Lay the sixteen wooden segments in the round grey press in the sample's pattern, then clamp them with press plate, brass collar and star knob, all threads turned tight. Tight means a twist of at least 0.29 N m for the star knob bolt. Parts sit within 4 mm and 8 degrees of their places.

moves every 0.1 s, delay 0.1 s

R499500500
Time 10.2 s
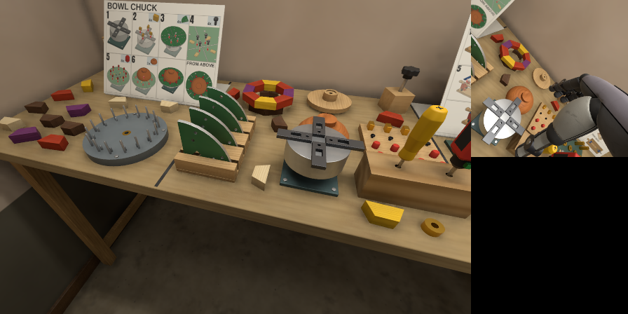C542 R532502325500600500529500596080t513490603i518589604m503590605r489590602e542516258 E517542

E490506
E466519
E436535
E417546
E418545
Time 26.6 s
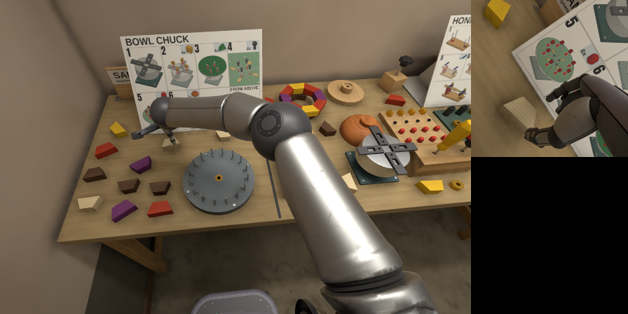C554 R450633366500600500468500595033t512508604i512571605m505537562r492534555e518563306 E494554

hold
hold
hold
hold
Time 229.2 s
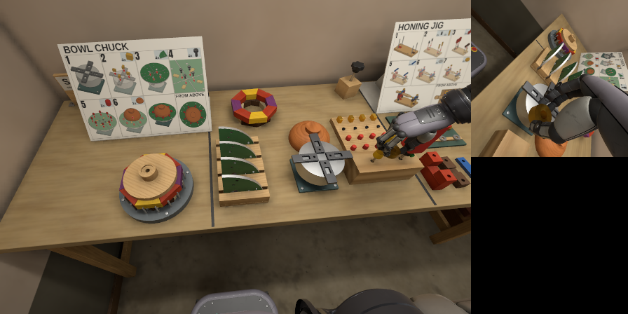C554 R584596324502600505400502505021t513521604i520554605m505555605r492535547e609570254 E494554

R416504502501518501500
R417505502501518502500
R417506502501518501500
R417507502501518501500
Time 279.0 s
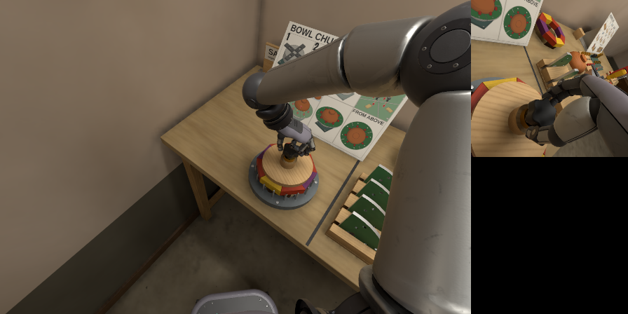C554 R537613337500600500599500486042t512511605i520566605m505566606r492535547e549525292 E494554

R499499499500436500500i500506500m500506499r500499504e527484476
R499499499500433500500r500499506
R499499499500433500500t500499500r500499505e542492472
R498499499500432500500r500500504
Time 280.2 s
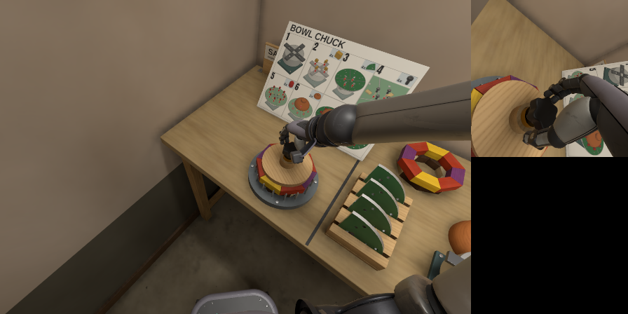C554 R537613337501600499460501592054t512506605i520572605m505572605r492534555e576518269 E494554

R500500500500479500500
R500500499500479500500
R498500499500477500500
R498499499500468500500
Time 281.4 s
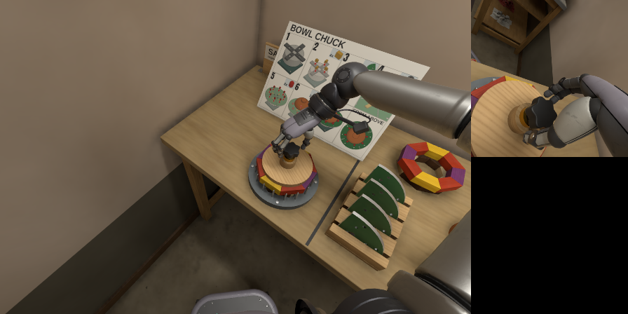C554 R537612337501600500407501463054t512506605i520572605m505572605r492534555e592551283 E494554

R498499499500432500500
R499499499500432500500e460502531
R500499499500432500500
R500500498500436499500
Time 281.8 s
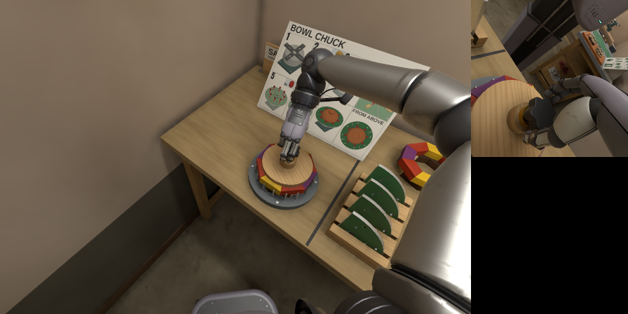C554 R537612337500600500462500407054t512506605i520572605m505572605r492534555e578551295 E494554

R500499498500443499500
R500499499500458499500
R500499499500476499500
R500499499
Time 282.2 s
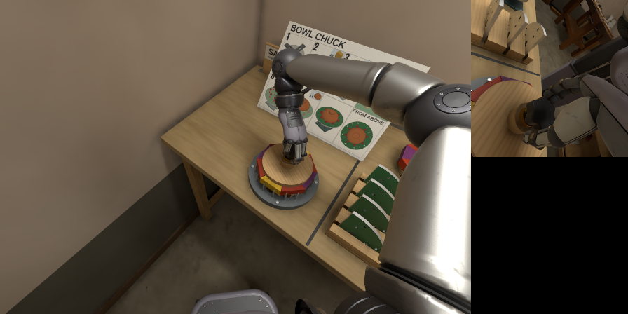C554 R537612336500600500524500403054t512506605i520572605m505572605r492534555e569550300 E494554

hold
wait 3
R499499500500501500500t500503500i500495500m500495500
R498499500500502500500
R498499500500503500500t500503500i500495500m500495500
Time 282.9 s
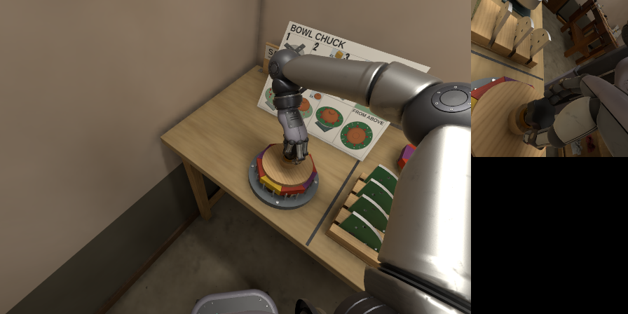C554 R537612336500600500528500404052t512506605i520571605m505571605r492534555e568550301 E494554

R498500499500504500500t500503500i500495500m500495500
R499500499500514500500t500504500i500495500m500495500
R499500499500526500500i500495500m500495500e511507497
R499499499501543500500t500504500i500495500m499500500
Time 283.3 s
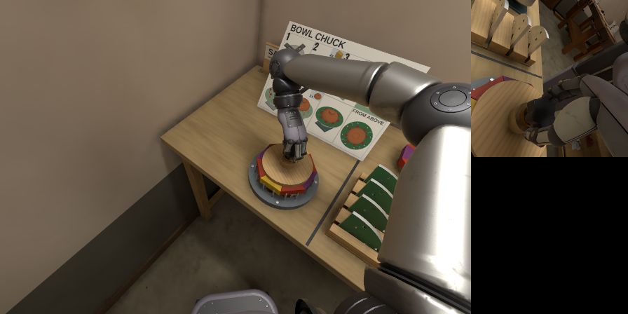C554 R537613337500600500522500402042t512510605i520565605m505565605r492534555e568550301 E494554

R499499499500555500500t500504500i499500500m500500499
R498499500500564500500t500501500i500499500m500498500
R498499500500567501500t501506499i499496499m500494499
R499499499500568501500t503511498i499493498m500492498r500500498
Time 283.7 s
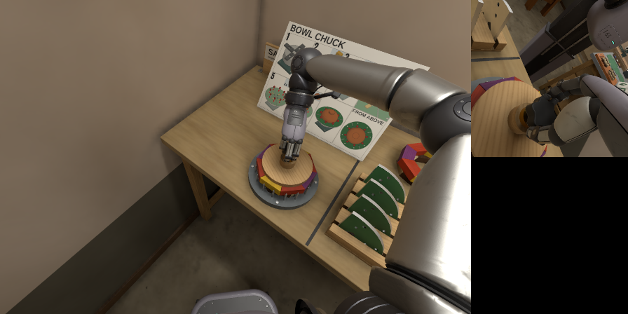C554 R537613337501600500465500406039t511512605i520564606m505566605r492534555e576552297 E494554

R500499499500568501500t503515497i499491498m500493498
R500499499500568500500r500500498
R499499499500568500500i499491499r500500498e538501456
R499499499500568500500m500493499r500500498
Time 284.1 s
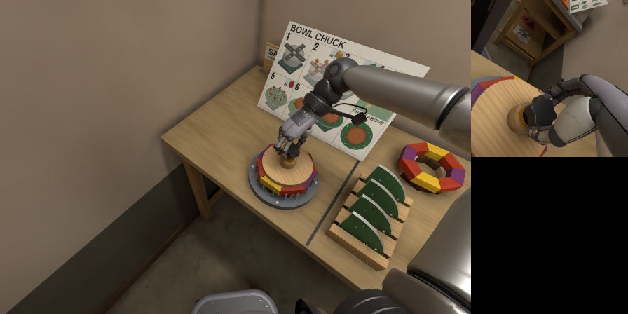C554 R537613337501600500408501460036t511514604i520563605m505563605r492534553e589551286 E494554

R499499499501567501500t504514498r500500498
R498499499501564501500
R497499498501560501500i498490498r500500498
R497499498501551501500
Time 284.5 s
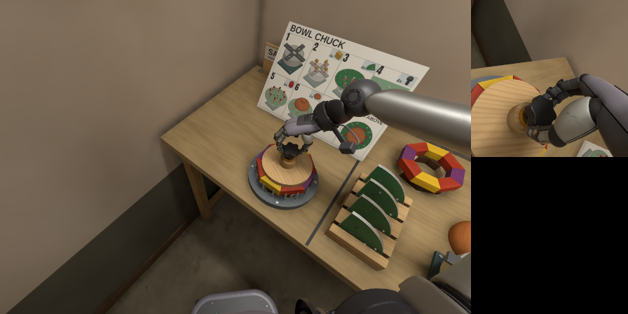C554 R537613337501600499407501537036t512514604i520562605m505562605r492534551e598550272 E494554

R498499498501539500500
R498499498501530500500i499492498m500495498r500501498
R498499499501525499500
R498499499500524499500e436442505
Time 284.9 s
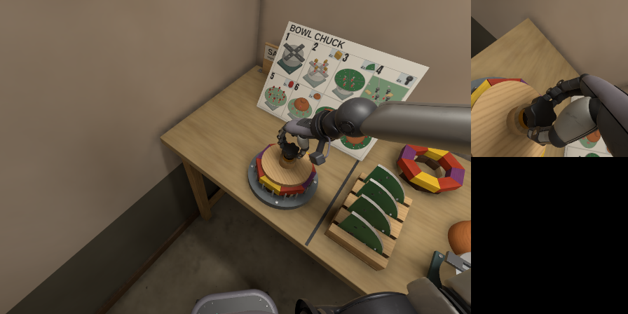C554 R536613337500600500438500579036t511513604i520561605m505562605r492534549e591533268 E494554

R498499497499524499500e460467503
R498500497499532500500t506516498m500495499r500501499e499500501
R499499498500543500500
R499498499502555500500
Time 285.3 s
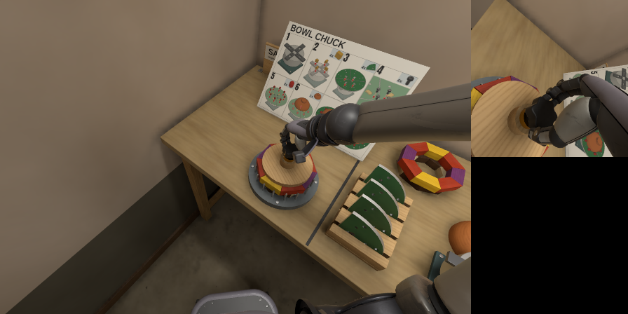C554 R537613337500600498465502594036t509513604i520562605m505563605r492535548e578520269 E494554

R498498500502562499500
R497498500502566498500
R498499500501567499500e453493532
R498499500501567499500
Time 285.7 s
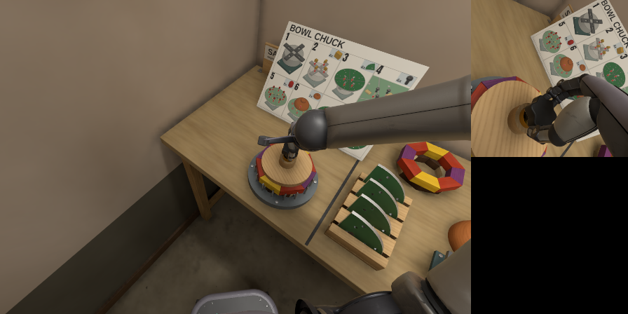C554 R537613337499600499532501595036t512514605i520563605m505563605r492536547e574522276 E494554

R498499500500567499500
R498499500500568499500
R498499500500568499500
R498499500500564499500
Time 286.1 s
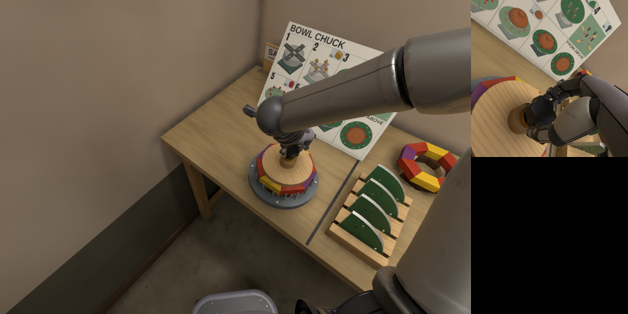C554 R537613337499600500590501544036t512513605i520562605m505562605r492536547e559521286 E494554

R498499501500556499500e479516520
R498499501499541499500
R498498501499523499500
hold
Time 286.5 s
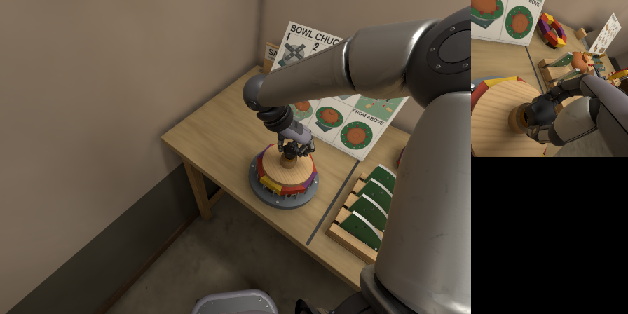C554 R537613337500600500597501477036t512514605i520562605m505562605r492536547e550526293 E494554

hold
R499499501
hold
Rt502507499i499495499m500497499
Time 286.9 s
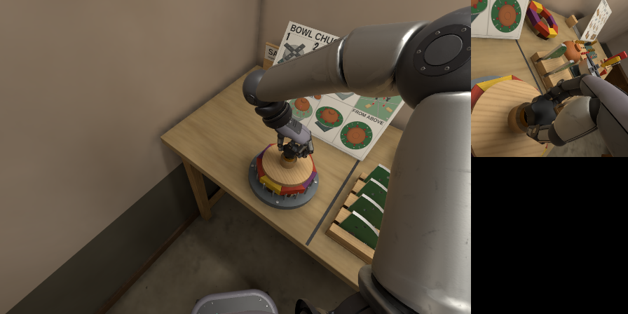C554 R537613337500600500595500469036t512514605i520563605m505563605r492536547e550527294 E494554

Rt499500500i500500501m500499500
R500498501500492499500t500498500i500501500m500501500
R500498501500480499500t500497500i500502500m500503500
R500499501500464500500t501496500i500504500m500504500e510489488
R500499500500448500500t501493500i500508500m501508500r500499502
R499499500500436500500t501495500i500506500m501507500r500499504e527484477
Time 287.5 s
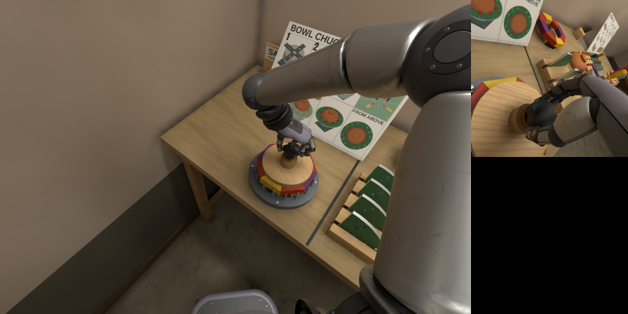C554 R537613337500600500599500487043t512511605i520566605m504567606r492536547e550525291 E494554

R499499499500430499500m501504500r500499504
R498499499500429500500r500499505e542491471
R498499499500429500500t500501500i500501500r500499504
R498499499500429500500r500499504
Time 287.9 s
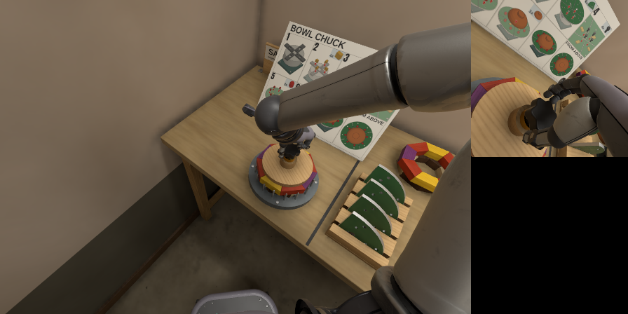C554 R537613337500600500580500561053t513506605i520571605m505573606r492534552e560520283 E494554

R498499499501428500500e555511468
R498499498501436500500
R498499499501450500500
R499499500501463500500
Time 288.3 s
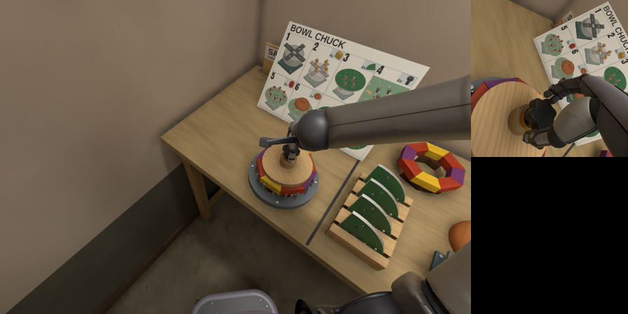C554 R537613337500600500509500600053t513507605i520572605m506572606r492533556e578522273 E494554

R498500500500471500500
R499500500500473500500e490490496
R499499500500474499500e495495498
R500499501501474499500
